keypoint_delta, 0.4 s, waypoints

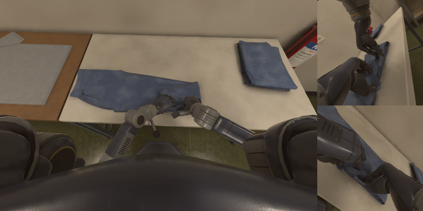R 146 603 245, 0 100 0, -4 0 100, 0, tips 16 42 125, 21 51 126, 7 50 126, -12 47 122, -28 49 109. L 50 613 264, 22 91 36, -80 38 -46, 32, tips 16 -25 124, 21 -72 125, 4 -72 125, -12 -72 122, -27 -74 109. Base. Head 0 66. Camera 1459, 0 91 41, 100 0 0

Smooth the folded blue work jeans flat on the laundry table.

R500500500t503523488i498490495m498496496r499505500l498506500 L498503501487506494510496507t496514502i500499500m500500500r500500501l500500500 B500500500
